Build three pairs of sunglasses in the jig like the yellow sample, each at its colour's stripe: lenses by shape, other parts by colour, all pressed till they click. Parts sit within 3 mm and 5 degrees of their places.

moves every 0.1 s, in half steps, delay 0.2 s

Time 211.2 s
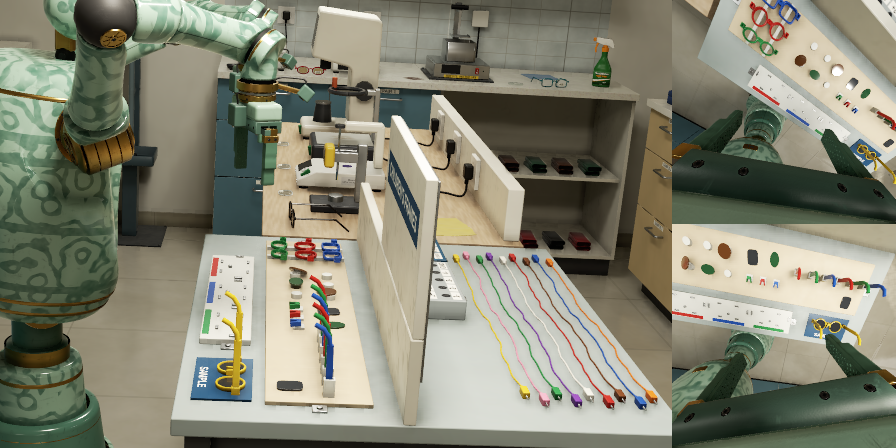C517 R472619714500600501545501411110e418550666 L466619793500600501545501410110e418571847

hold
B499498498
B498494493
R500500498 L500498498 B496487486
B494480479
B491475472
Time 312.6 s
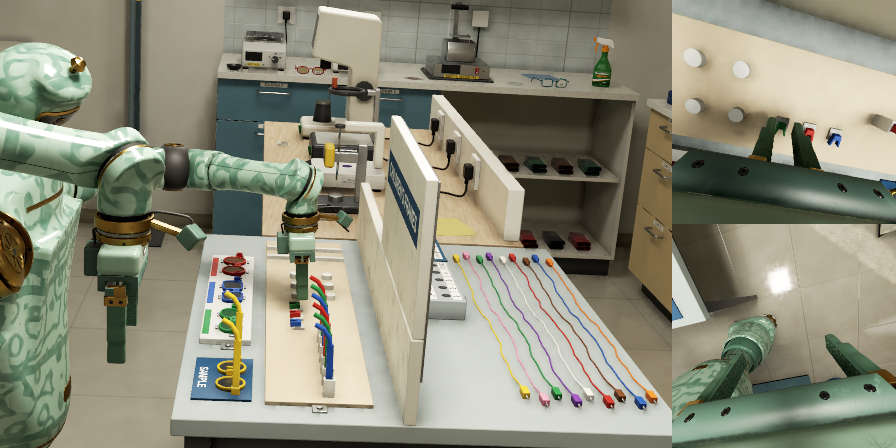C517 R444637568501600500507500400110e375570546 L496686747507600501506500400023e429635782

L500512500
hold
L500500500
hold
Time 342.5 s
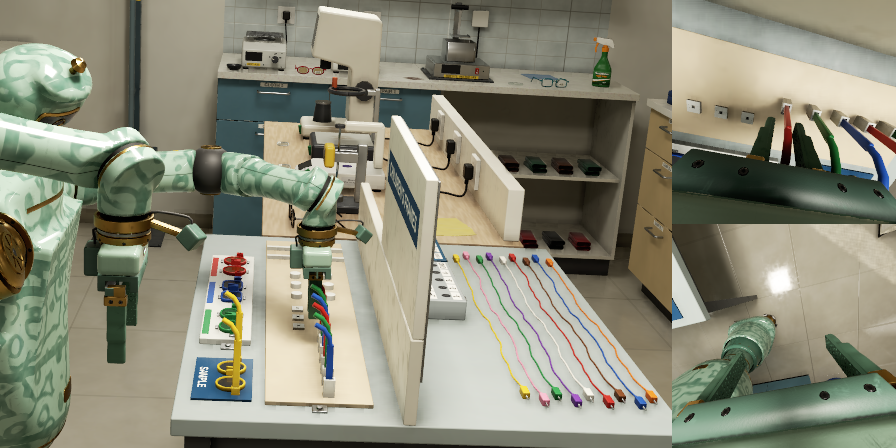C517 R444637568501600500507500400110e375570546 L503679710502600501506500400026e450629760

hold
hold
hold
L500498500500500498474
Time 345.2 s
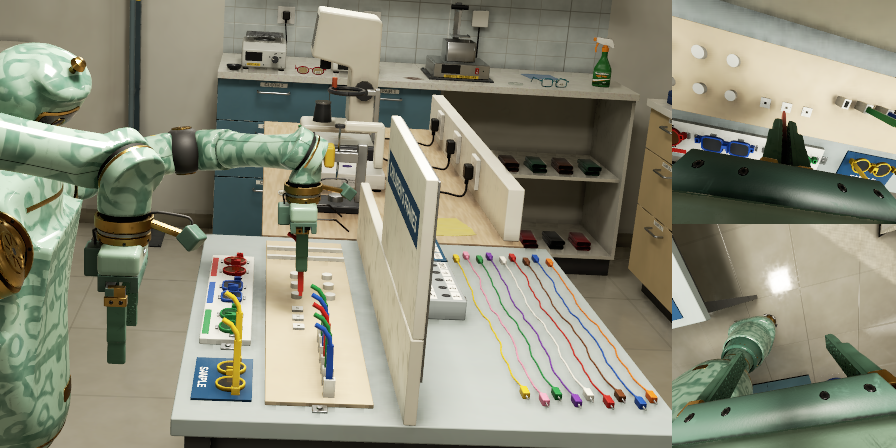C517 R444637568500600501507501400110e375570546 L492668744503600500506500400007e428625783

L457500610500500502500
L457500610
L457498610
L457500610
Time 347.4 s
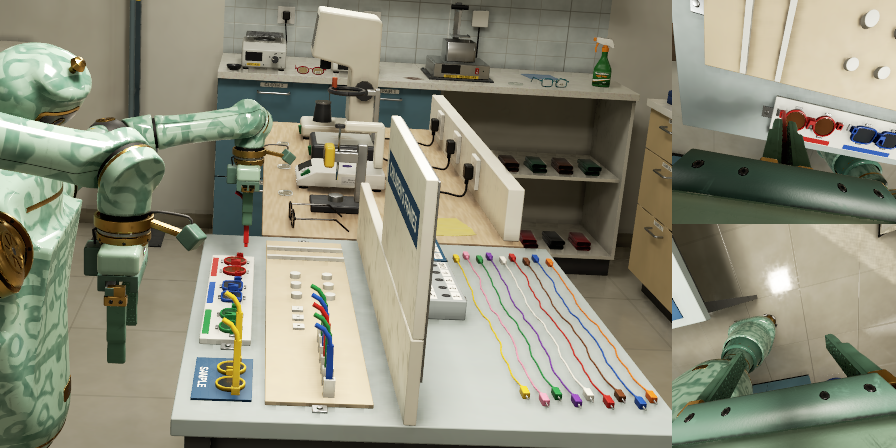C517 R444637569501600500507500400110e375570546 L463671817500600500506500400007e395626797

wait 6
L486510500
L475520498502500502500
L480520499
L494514499
L502510500
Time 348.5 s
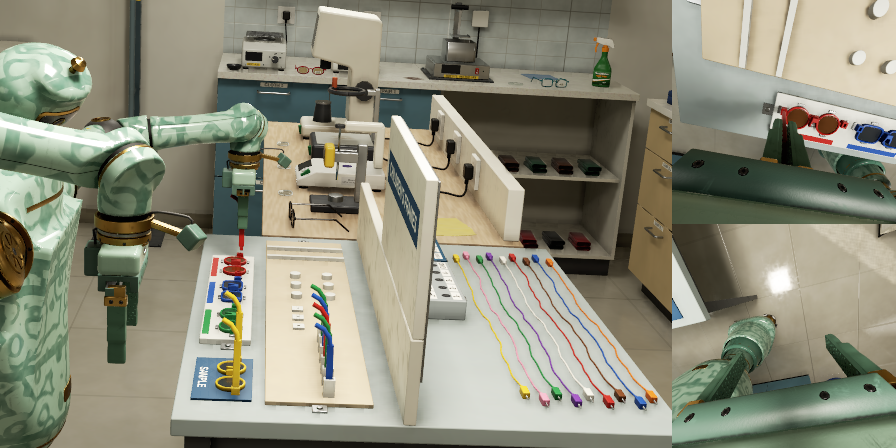C517 R444637569501600500507500400110e375570546 L460674817499600501506501400007e391626797

L502508500
hold
L498502500
hold
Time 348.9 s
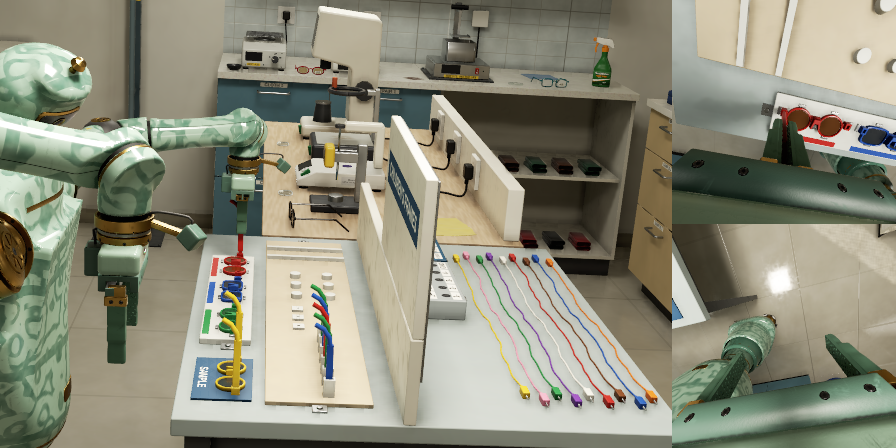C517 R444637569501600500507500400110e375570546 L460676817499600501506501400007e391626797

hold
L498506500
L498514500
L498520500
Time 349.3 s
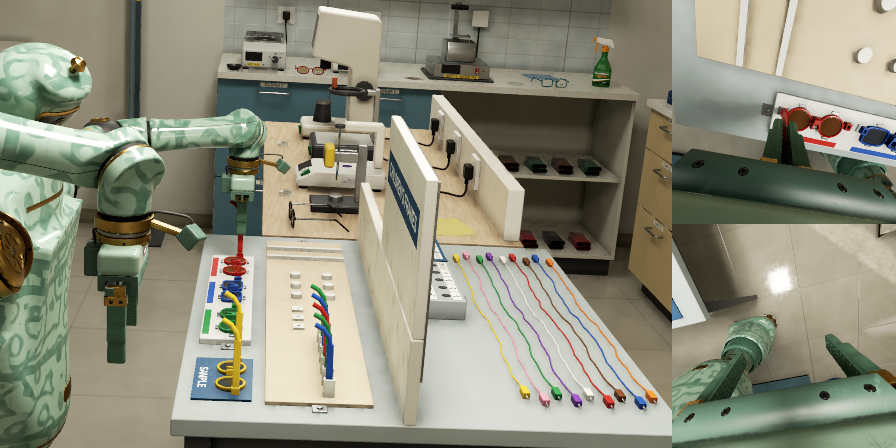C517 R444637569501600500507500400110e375570546 L460677817499600501506501400007e391626797

L500526500
L500528500
hold
hold
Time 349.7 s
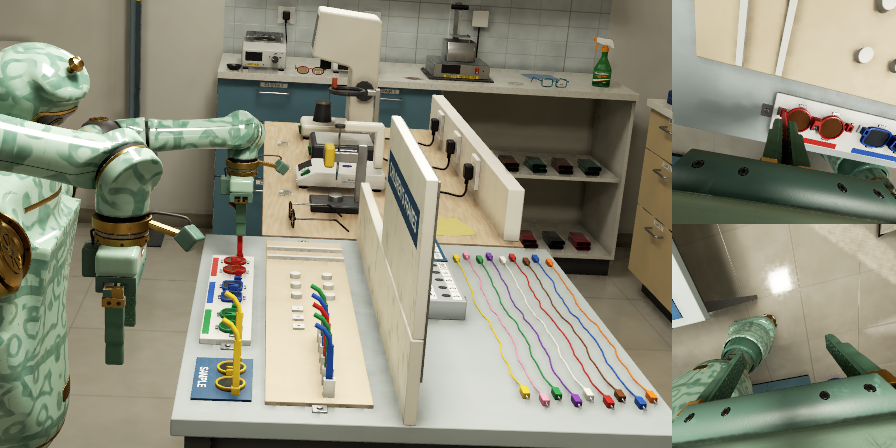C517 R444637568501600501507501400110e376570546 L460677817500600502506502400007e391626797

L498518502
L498510502
L500502502
L500496502
L498494500
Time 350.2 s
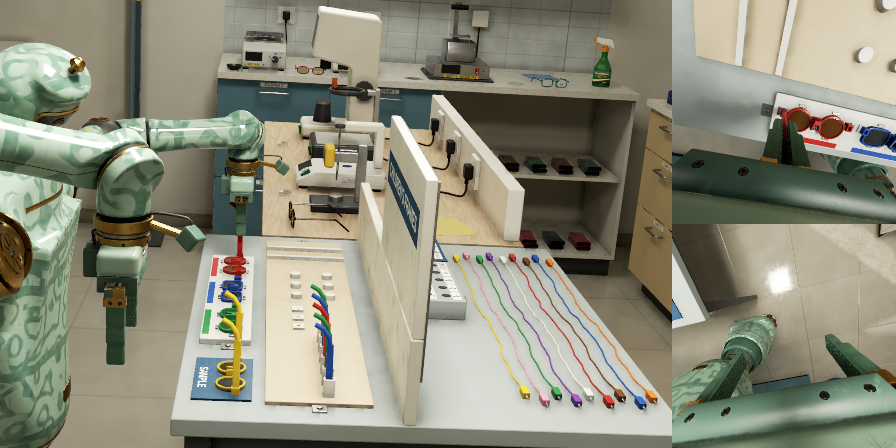C517 R444637568500600501507500400110e376570546 L460677817499600501506501400007e391627797

hold
hold
hold
hold
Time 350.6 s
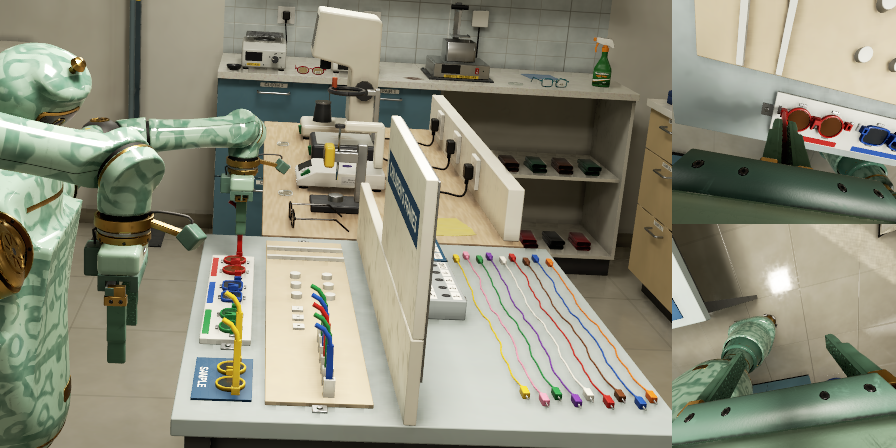C517 R444637568501600500507500400110e375570546 L460676817499600501506501400007e391626797

hold
hold
L500500500
L500502500500500500511
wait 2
L500500500
hold
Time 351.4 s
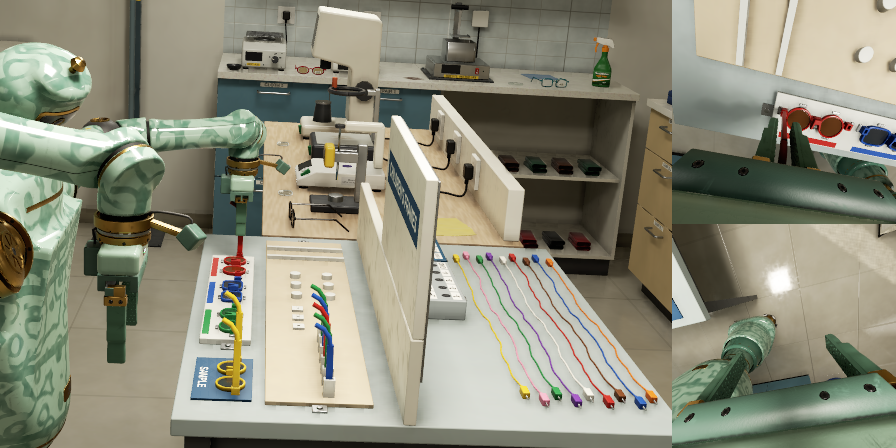C517 R444637569501600500507500400110e375570546 L460677817499600501506501400018e391626797

hold
L518498501
L541496502
L557496503
L562496496500500500508
L559496462
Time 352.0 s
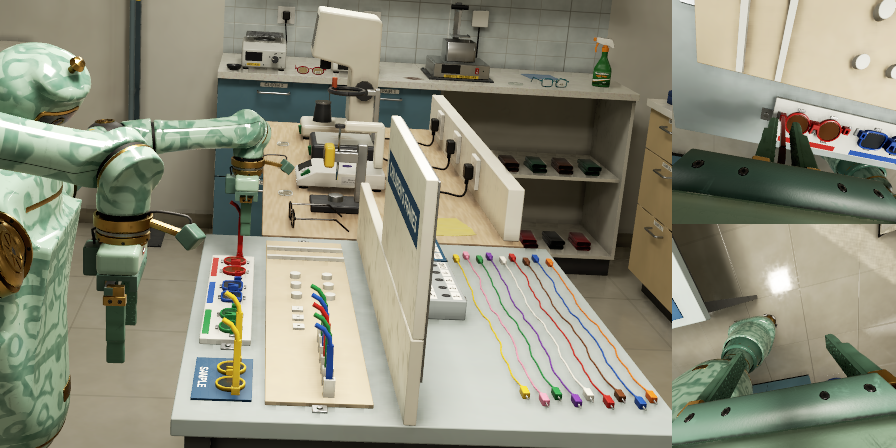C517 R444637569501600500507500400110e375570546 L465676817499600501506501400018e399628796

L553498423
L543498398502500498500
L531498392500500498500
L521498387
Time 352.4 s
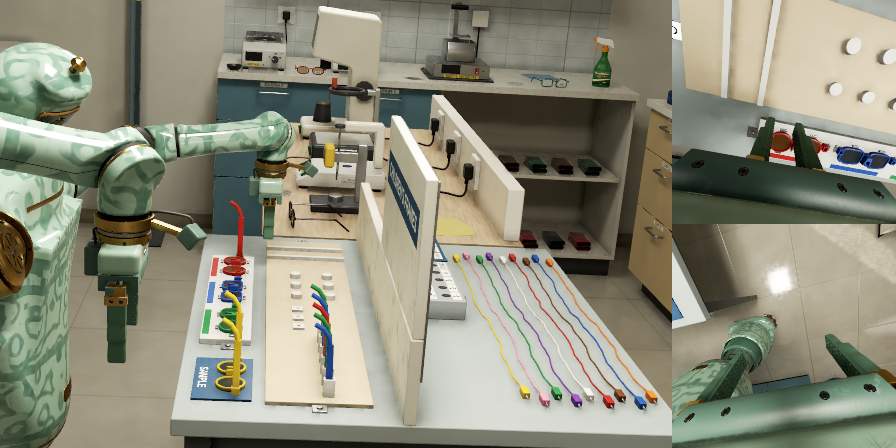C517 R444637569501600500507500400110e375570546 L477676807499600501506501400026e407629794

L510500385
L506500382e519496493
L506500384e525494490
L506498384e532494487
